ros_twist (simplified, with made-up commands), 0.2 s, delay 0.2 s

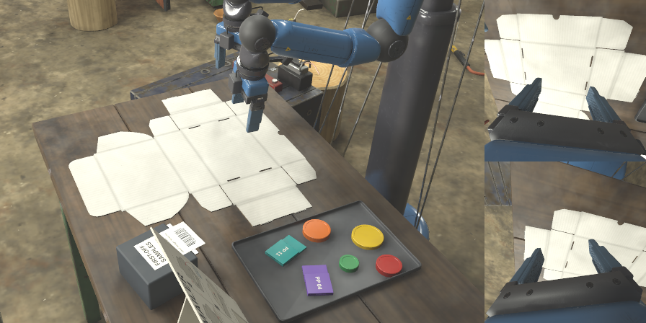R 408 -44 131, 2 -2 -100, -55 84 -2, 87. L 452 186 149, 2 -20 -98, -6 98 -20, 87. Base. Camera 826 1276 904, -25 -75 -62, -95 30 3

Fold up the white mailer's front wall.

right_twist: {linear: {x: -0.086, y: 0.117, z: -0.101}, angular: {x: -0.07, y: -0.05, z: 1.82}}
right_gripper: {position: 0.077}
left_twist: {linear: {x: 0.080, y: -0.161, z: -0.155}, angular: {x: -0.64, y: -0.04, z: 0.18}}
left_gripper: {position: 0.024}
cmd_vel: {linear: {x: 0.000, y: 0.000}, angular: {z: 0.00}}
